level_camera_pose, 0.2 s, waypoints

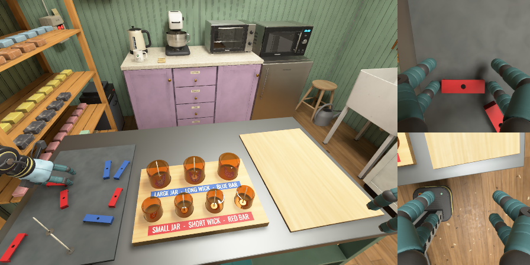R 371 315 160, 0 98 21, 100 0 0, 76, tips 19 -46 131, 19 46 131, -19 46 131, -19 -47 131. L -489 516 398, 0 90 44, 100 0 0, 72, tips 19 44 131, 19 -44 131, -19 -44 131, -19 44 131. Base. Camera 548, 0 62 78, 100 0 0
R593579290500598521600500500076t500500500i500500500m500500500r500500500 L378629349500590544600500500072t500500500i500500500m500500500r500500500 B500500500

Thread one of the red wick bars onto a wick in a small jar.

R593579290500598521600500500077i500501500m500501500
